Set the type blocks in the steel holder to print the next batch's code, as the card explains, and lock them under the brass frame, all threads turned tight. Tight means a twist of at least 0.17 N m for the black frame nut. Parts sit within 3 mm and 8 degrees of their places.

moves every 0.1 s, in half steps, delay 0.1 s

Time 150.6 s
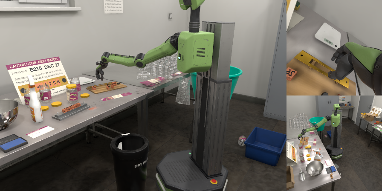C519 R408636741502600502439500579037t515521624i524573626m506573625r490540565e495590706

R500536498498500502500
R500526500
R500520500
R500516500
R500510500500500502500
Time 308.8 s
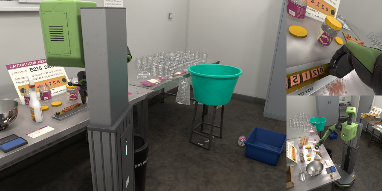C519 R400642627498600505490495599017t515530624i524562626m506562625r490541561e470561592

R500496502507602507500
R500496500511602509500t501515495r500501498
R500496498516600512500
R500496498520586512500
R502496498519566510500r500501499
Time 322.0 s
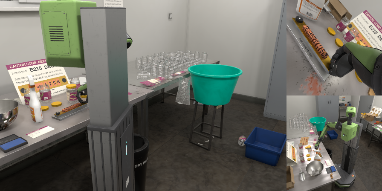C519 R400642627497599511402495522019t514530625i524564625m507565625r490540566e471540605

R498500502486602504500t502513496i499495499m500494498
R498500502495604507500t502514495i499493498m500494497r500500497
R500498502499604508500t501516495r500500497
R500498500503604506500t501517494m500494497
R500498502504606503500t503515495i499494498m500495498r500500497
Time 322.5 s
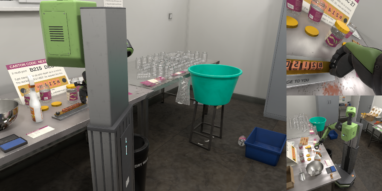C519 R400642627498600503461496592017t512531624i524564625m506563624r490540561e473550598

R498498502504604503500t508516495
R496496502505604505500t508516495m499495498r500501497
R494496503507604509500t509516496i498492498m500495499
R492494503512604513500r500501498
R494496503516600512500i499492498r500501499
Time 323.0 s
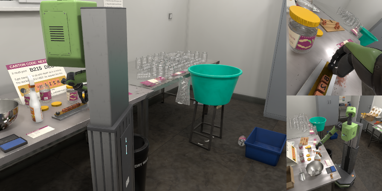C519 R401642627498600509554493584008t506537622i524563625m506557623r490541557e460573585

R494496503520584512500r500501499
R495496505520566512500r500502499
R495496507513538506500m499497498
Rm499496498
R497498510
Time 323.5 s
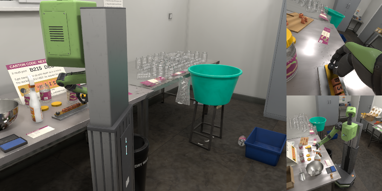C519 R400642626499597523592492538008t505538622i524563625m506558623r490544556e445581581

hold
Rt508508498i499494498m500497499
Rt503503500i500498500m500499500
Rt500499500i500501500m500501500
Rt501498500i500502500m500502500
Rt502497500i500504500m500504500
Rt502496500i500505500m500504500
Rt508490502m500508501r500498504
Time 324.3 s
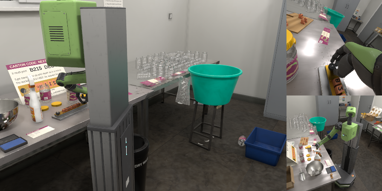C519 R400641626499597524592492538013t503535622i524565626m505560623r490544556e444581581

Rt511489502m501509501r500499505
Rt513490502i499501500m501506501r500499505
Rt506497501m501501501r500499505
R500498500t503499501r500499505
R500488500502500498500t501501501r500498504
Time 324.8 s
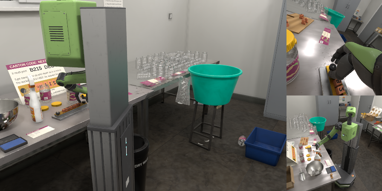C519 R400641627499597524592492538032t516522624i524569626m506570625r490542562e444580581

R500480502499496496500t500501500
R500484502493478495500t499502500
R501494504487456492500
R502498504482430488500
R500500502482410488500
